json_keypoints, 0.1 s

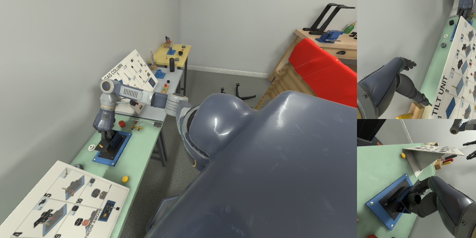R 554 -155 107, 30 22 -93, -58 81 1, 27, tips 15 22 124, 25 65 125, 5 63 125, -10 43 56, -22 42 51. L 387 345 325, 0 0 -100, -94 35 0, 96, tips 15 12 123, 21 -106 124, 4 -106 125, -13 -107 122, -28 -104 102. Base. Head -57 50. Camera 75 -64 625, 34 -54 -77, -84 -54 0
{"right": {"points": [518.5, -181.1, 218.8, 567.8, -173.9, 107.1, 540.3, -135.4, 107.5], "thumb": [15.2, 21.7, 124.1], "index": [24.5, 64.6, 125.5], "middle": [5.5, 63.4, 125.5], "ring": [-10.0, 43.2, 55.7], "little": [-21.9, 41.7, 51.0]}, "left": {"points": [387.2, 344.8, 444.6, 332.7, 365.0, 324.6, 441.6, 324.9, 324.5], "thumb": [15.1, 12.0, 123.1], "index": [21.1, -105.7, 124.2], "middle": [4.0, -106.2, 125.3], "ring": [-12.5, -106.9, 121.5], "little": [-28.1, -104.4, 102.2]}, "base": [0.0, 0.0, 0.000], "head": [-1.003, 0.876]}

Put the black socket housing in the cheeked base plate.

{"right": {"points": [516.5, -182.0, 214.5, 563.2, -167.7, 103.7, 544.3, -141.2, 103.9], "thumb": [17.1, 45.2, 117.4], "index": [22.2, 51.8, 120.7], "middle": [5.2, 51.8, 120.6], "ring": [-10.2, 43.5, 55.5], "little": [-21.5, 41.7, 51.0]}, "left": {"points": [387.1, 344.9, 444.6, 332.6, 365.0, 324.6, 441.5, 324.9, 324.6]}, "base": [0.0, 0.0, -0.001], "head": [-1.002, 0.876]}
